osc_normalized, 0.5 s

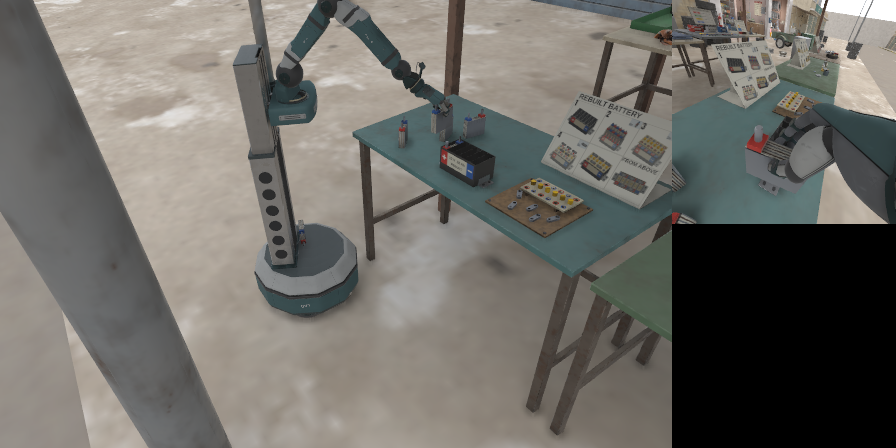R 666 -175 1072, 41 31 -86, 59 -81 -1, 22, tips 14 27 124, 22 64 125, 3 65 125. Base. Camera 293 -1965 1919, -4 79 -61, 100 -1 -9

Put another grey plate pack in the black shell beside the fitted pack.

[0.296, -0.374, -0.094, 0.014, -0.006, -0.091, 0.85, 0.009, 0.000, 0.001, 0.000, 0.000, 0.000, 0.000, 0.000, 0.000, 0.000, 0.000, 0.000]
